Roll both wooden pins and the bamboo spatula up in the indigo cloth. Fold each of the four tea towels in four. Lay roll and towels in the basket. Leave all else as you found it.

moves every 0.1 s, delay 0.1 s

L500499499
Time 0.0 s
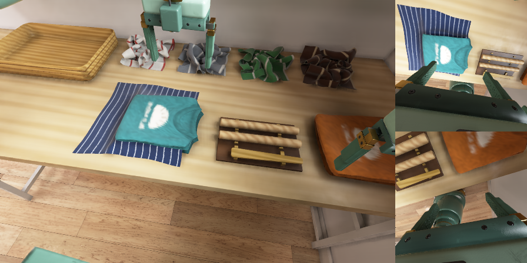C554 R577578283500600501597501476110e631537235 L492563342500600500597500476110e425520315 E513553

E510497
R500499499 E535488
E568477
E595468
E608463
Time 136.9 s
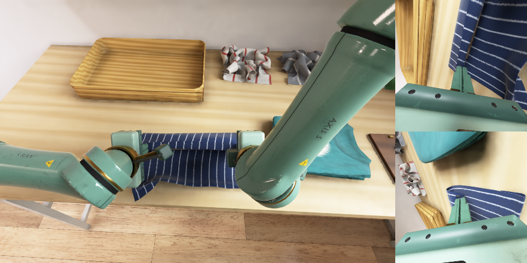C555 R527609312505574567501567425001e553503292 L466609313505575567501567425001e391570282 E503554

hold
R501500500500500500514 L499500500500500501514
R501501500500500500508 L499500500500500501509
L500499499
L500499498
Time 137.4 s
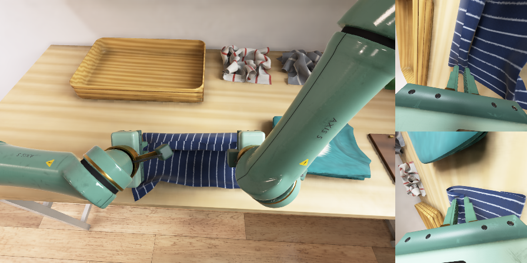C555 R527610312505575566501566425008e553504292 L466609313504575566501566425010e391570282 E503554

hold
hold
hold
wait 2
R500498494494500500512 L501499495495501500511
R500497489488501501500 L502497490489501500500
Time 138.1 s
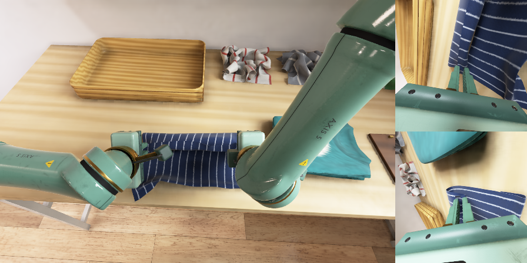C555 R527610312505575565501565424009e553504292 L466609312504575566500566425012e391570282 E503554

R501496488487501501500 L502496488487501501500
R501496488487501501500 L502497488486501501500
R500497488486501501500 L502497489486501501500
R500496488486501501500e523496496 L502496489486501501500
R501496488486501501500e525500497 L501496488487501501500
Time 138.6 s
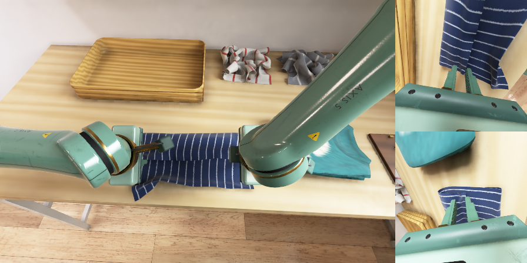C555 R527608305504590544498544410021e563498289 L467607306504589545497545411021e392565286 E503554

R501496488486501502500e526502497 L501496488487501501500
R500496488487501502500e527507499 L502496489486501501500
R500495487487501501503e525510500 L502495488486501501503
R501495487486501501500 L502495487486501501500
R500496487486501501500 L501496488487501501500
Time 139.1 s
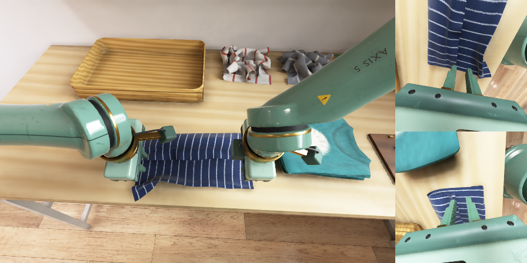C555 R527605299502598520495520402024e577500288 L467605299502598520495520402024e394559290 E503554

R500496487486501501500 L501496489487501501500
R500495488487501501500 L501495489487501500500
R500496493 L501497493492501500500
R500499497498500500500
R500500499
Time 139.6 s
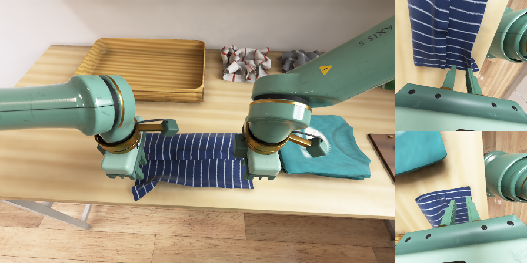C555 R527603294500600500494500400024e583502287 L468603295501600500493500400024e395556292 E503554

hold
L500499499
hold
R500501499 L500501496
R499504497 L499503491
R498506496500501500500 L498504488
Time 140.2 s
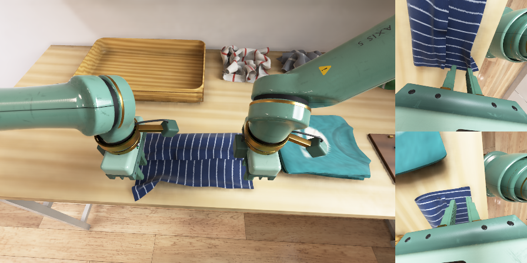C555 R527604294500600500494500400024e583502287 L468603294501600500493501400024e395556292 E503554

R498506496 L498504487500499501500e499506499
R499506496500500500503 L499504489500499501503
R500506497 L499505492
R499506498 L499505494
R499506498 L499506495
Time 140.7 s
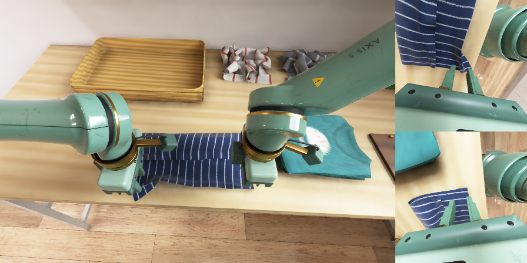C555 R527607292500600500493500400027e581504289 L467606288500600501494501400027e394558291 E503554

R500505499 L499506497
R500505499 L500506497
R500505499 L500506497
R500505499 L499507498
R500505499 L499507498
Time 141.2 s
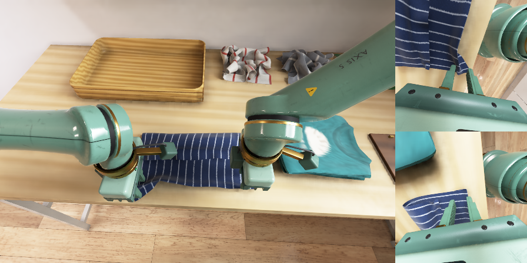C555 R526610291500600500493500400027e580507290 L467609286500600500494500400027e394561289 E503554

R500505499 L500507499
R500504499 L500506499
hold
hold
hold
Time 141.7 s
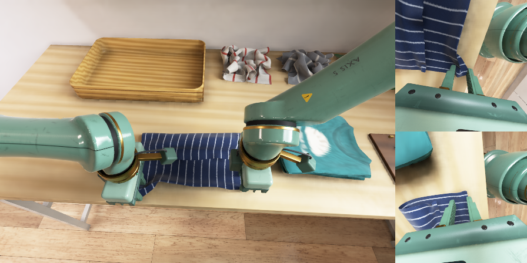C555 R526612291500600500493500400027e580508291 L466613286500600500494500400027e394563288 E503554

R501501500 L501500500
L500501500
L500502500
R500501500 L500502500
R500502500 L500502499500500500497
L500502499
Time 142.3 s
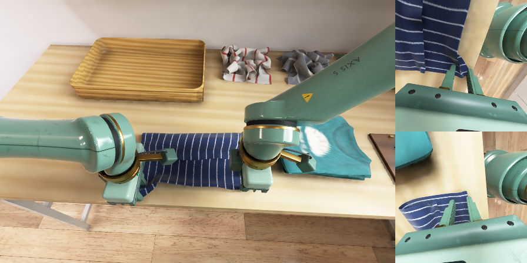C555 R526613291500600500493500400027e580508291 L466614286500600500494500400027e394564288 E503554

L500502500
hold
R500500501500500500495 L500502500500500500497
R500500501 L500502501
R500501502500500500495 L500502502500500500495
